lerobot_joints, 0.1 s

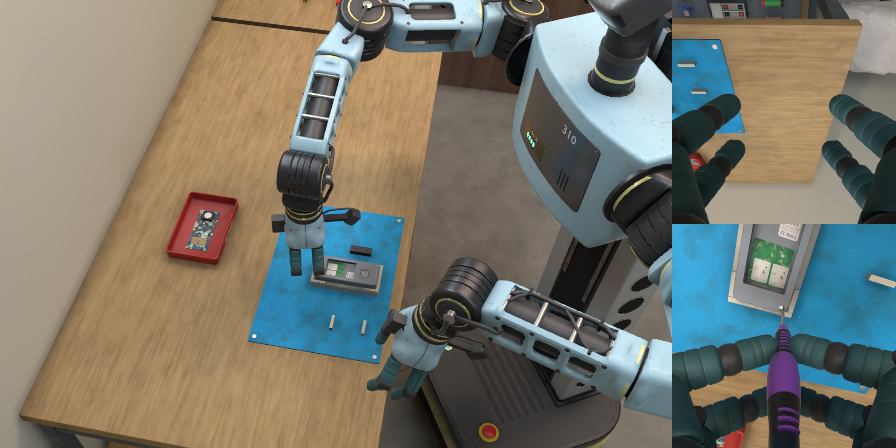R joints 98 18 -106 79 -80 78 162, 522 -51 73, 1 0 -100, 22 98 1, 3, tips 18 -10 107, 19 9 108, -19 5 109, -19 -5 109. L joints 123 67 -116 119 96 -70 -69, 479 232 178, 31 -17 -94, 49 87 0, 58, tips 19 37 131, 19 -36 131, -19 -37 131, -19 36 131. Torso joints 657. Base. Camera 707 680 1135, -19 -59 -79, -95 31 0
{"right_j1.pos": 98.1, "right_j2.pos": 17.7, "right_j3.pos": -106.3, "right_j4.pos": 78.7, "right_j5.pos": -80.1, "right_j6.pos": 77.5, "right_j7.pos": 161.5, "right_grip.pos": 3, "right_thumb_x.pos": 18.3, "right_thumb_y.pos": -9.8, "right_thumb_z.pos": 107.1, "right_index_x.pos": 18.6, "right_index_y.pos": 9.3, "right_index_z.pos": 107.6, "right_middle_x.pos": -18.6, "right_middle_y.pos": 4.7, "right_middle_z.pos": 109.1, "right_ring_x.pos": -18.6, "right_ring_y.pos": -4.6, "right_ring_z.pos": 109.3, "left_j1.pos": 123.5, "left_j2.pos": 67.1, "left_j3.pos": -115.6, "left_j4.pos": 118.6, "left_j5.pos": 96.3, "left_j6.pos": -69.7, "left_j7.pos": -69.4, "left_grip.pos": 52, "left_thumb_x.pos": 18.6, "left_thumb_y.pos": 37.5, "left_thumb_z.pos": 131.4, "left_index_x.pos": 18.6, "left_index_y.pos": -36.4, "left_index_z.pos": 131.0, "left_middle_x.pos": -18.6, "left_middle_y.pos": -36.8, "left_middle_z.pos": 131.1, "left_ring_x.pos": -18.6, "left_ring_y.pos": 36.5, "left_ring_z.pos": 131.1, "t1.pos": 657.1, "forward.pos": 0.0, "left.pos": 0.0, "turn_left.pos": 0.0}

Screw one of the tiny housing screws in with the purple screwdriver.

{"right_j1.pos": 98.2, "right_j2.pos": 17.6, "right_j3.pos": -106.3, "right_j4.pos": 78.6, "right_j5.pos": -79.9, "right_j6.pos": 77.7, "right_j7.pos": 163.1, "right_grip.pos": 0, "right_thumb_x.pos": 18.1, "right_thumb_y.pos": 0.2, "right_thumb_z.pos": 99.2, "right_index_x.pos": 24.6, "right_index_y.pos": -5.8, "right_index_z.pos": 94.4, "right_middle_x.pos": -18.6, "right_middle_y.pos": -12.7, "right_middle_z.pos": 91.8, "right_ring_x.pos": -18.6, "right_ring_y.pos": 12.6, "right_ring_z.pos": 91.9, "left_j1.pos": 123.5, "left_j2.pos": 67.1, "left_j3.pos": -115.6, "left_j4.pos": 118.6, "left_j5.pos": 96.3, "left_j6.pos": -69.7, "left_j7.pos": -69.4, "left_grip.pos": 52, "left_thumb_x.pos": 18.5, "left_thumb_y.pos": 37.1, "left_thumb_z.pos": 131.6, "left_index_x.pos": 18.6, "left_index_y.pos": -36.8, "left_index_z.pos": 131.1, "left_middle_x.pos": -18.6, "left_middle_y.pos": -37.1, "left_middle_z.pos": 131.1, "left_ring_x.pos": -18.6, "left_ring_y.pos": 36.8, "left_ring_z.pos": 131.1, "t1.pos": 657.0, "forward.pos": 0.0, "left.pos": 0.0, "turn_left.pos": 0.0}
